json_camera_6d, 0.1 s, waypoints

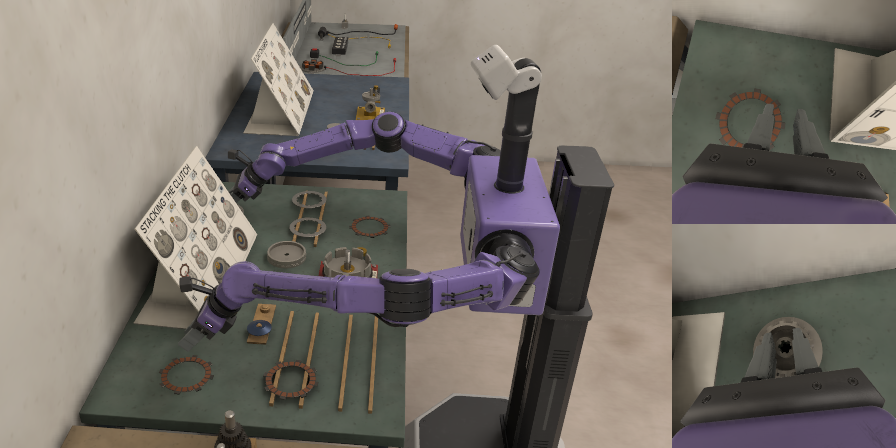R -326 -59 2087, -71 59 38, 3 -52 86, 27. L -314 245 1530, -62 62 49, 16 -51 84, 30. Base. Camera 1065, 1 -85 -52
{"right": {"position": [-0.326, -0.059, 2.087], "rotation": [-0.701, -0.621, -0.350, 0.029, -0.515, 0.856], "gripper": 0.027}, "left": {"position": [-0.314, 0.245, 1.530], "rotation": [-0.772, -0.598, -0.218, 0.159, -0.513, 0.843], "gripper": 0.030}, "base": [0.000, 0.000, 0.000]}

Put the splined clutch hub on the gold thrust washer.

{"right": {"position": [-0.325, -0.076, 2.076], "rotation": [-0.693, -0.628, -0.354, 0.035, -0.520, 0.853], "gripper": 0.016}, "left": {"position": [-0.314, 0.244, 1.531], "rotation": [-0.770, -0.600, -0.215, 0.165, -0.513, 0.842], "gripper": 0.030}, "base": [0.001, 0.000, 0.001]}
